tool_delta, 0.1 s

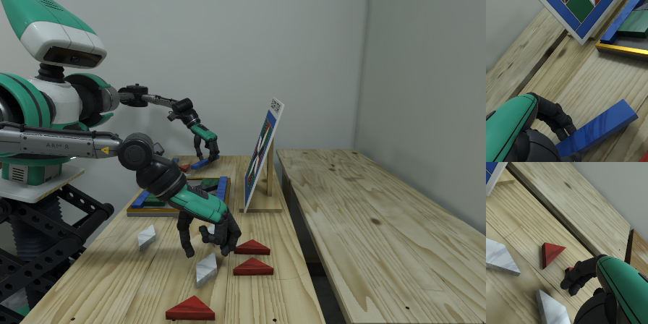R -65 310 507, 1 100 0, 98 -1 19, 47, tips 15 16 125, 24 78 125, 7 78 125, -10 40 66, -22 40 59. L -144 316 1160, 0 100 0, -93 0 38, 20, tips 15 -30 124, 23 -65 125, 6 -65 125, -10 -41 57, -21 -41 52. Base. Camera 1155, 0 27 96, 100 0 0

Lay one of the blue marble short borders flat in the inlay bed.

R500500500500500500501t500500500i500500500m500500500r500499500l500500500 L537487485500500515485t501489497i499506498m500506498r499499499l500499499 B500500500
